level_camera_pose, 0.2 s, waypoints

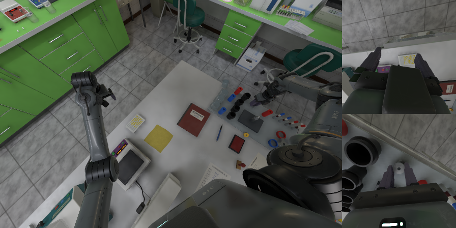R 634 781 385, 0 100 0, 100 0 1, 31. L -379 585 305, -16 98 7, 84 10 53, 94. Camera 813, 0 93 36, 100 0 0
R658695346500600500600500501031 L405646326484598507584510553094

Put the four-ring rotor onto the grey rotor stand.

R658697347500600500600500501021
